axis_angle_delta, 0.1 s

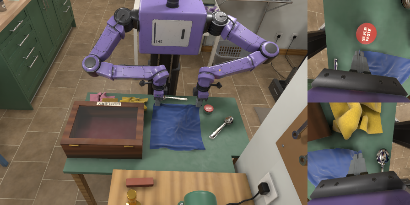R 339 -58 47, 2 0 -100, -100 1 -2, 2. L 340 171 47, 2 0 -100, 100 -1 2, 2. Base. Camera 1150 -117 931, -68 3 -73, 0 100 4

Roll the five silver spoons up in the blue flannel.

right position: -1.9 0.0 -2.1; rotation: -0.08 1.00 -0.02 1.0; gripper: 0.4
left position: -1.9 0.0 -2.1; rotation: 0.01 1.00 -0.03 1.0; gripper: 0.3
base: 0.0 0.0 0.0
